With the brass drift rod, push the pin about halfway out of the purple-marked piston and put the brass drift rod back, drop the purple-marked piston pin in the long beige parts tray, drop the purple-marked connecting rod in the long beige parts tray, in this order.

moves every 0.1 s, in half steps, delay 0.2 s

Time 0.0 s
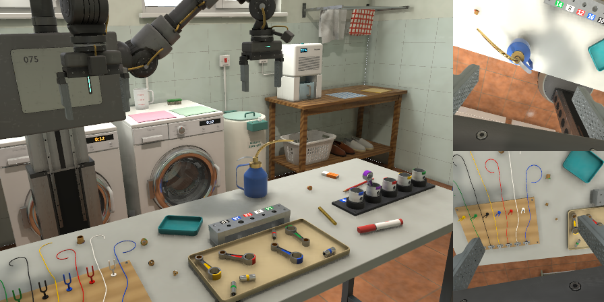C518 R428541444500600500583500556110e367460429 L522540515500600500418500443110e496457571

hold
B500500502
B500500507
B500500514
B500500522
L500500503 B500500530
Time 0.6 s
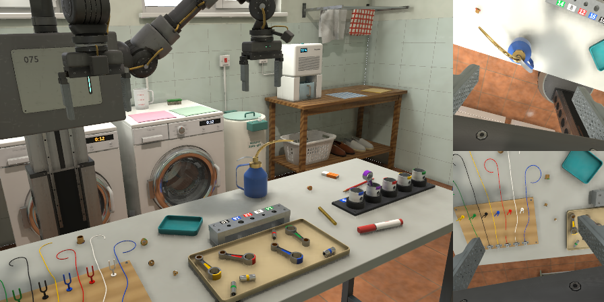C518 R429541444500600500582500557110e368460429 L522540517500600500418500442110e496457572

B500500536
L500500503 B500500542
R500500503 L500500503 B500500548
B500500554
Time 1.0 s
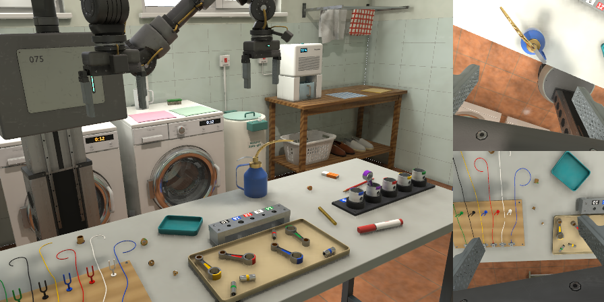C518 R438541451500600500576500565110e377460430 L524540532500600500424500435110e492457584

B500500559
B500500564
L499500502 B500500569
B500500572
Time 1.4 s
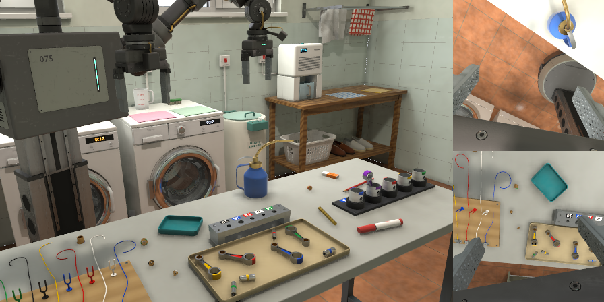C518 R451541465500600500564500577110e394460434 L522540560500600500436500423110e483457604

B500500576
R500498500 L499498502 B500500580
B500500581
B500500582
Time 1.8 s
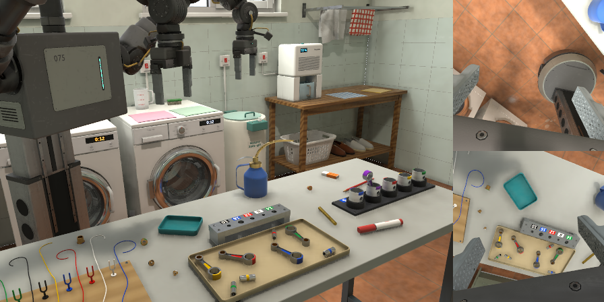C518 R465541487500600500545500589110e415460444 L513540595500600500455500411110e466457629

B500500583
B500500584
R497500500 B500500583
B500500583
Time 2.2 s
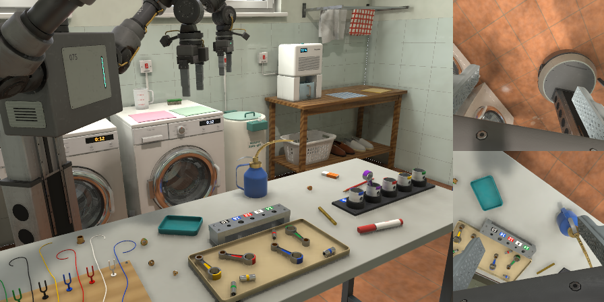C518 R474541515500600500521500598110e437460460 L493540632500600500479500402110e439457652

B500500581
B500500579
B500500577
B500500575
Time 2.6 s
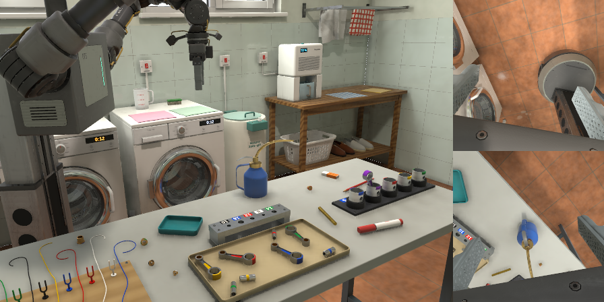C518 R476541543500600500497500600110e454460482 L466540661500600500504500400110e408457668

B500500569
B500500564
B500500561
B500500555
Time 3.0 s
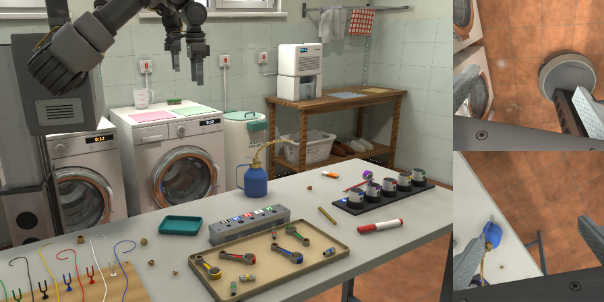C518 R471541568500600500475500597110e463460503 L436540681500600500525500403110e377457675

B500500549
R501500498 L501500498 B500500542
R502500497 L502500497 B500500537
B500500531
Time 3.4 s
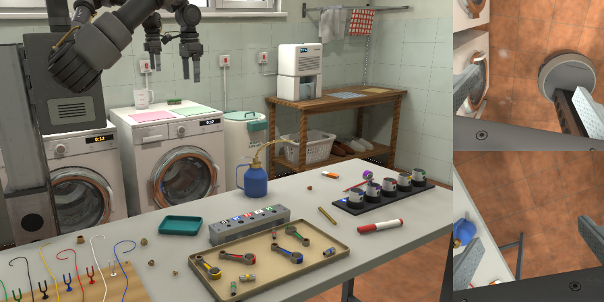C518 R465541585500600500460500591110e468460521 L412540691500600500541500409110e354457675

B500500523
L501498498 B500500516
R502500497 L504498498 B500500509
hold
